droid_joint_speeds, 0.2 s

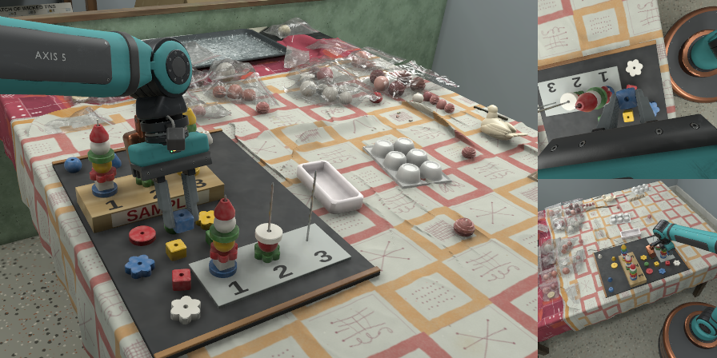R joints -35 -11 119 -19 80 -65, 465 193 146, 8 -33 -94, -97 -24 0, 29. Camera 337 -487 636, 31 80 -52, 94 -33 7

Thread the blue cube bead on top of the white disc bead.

[0.13, 0.22, -0.47, 0.01, 0.19, -0.19, 0.82]
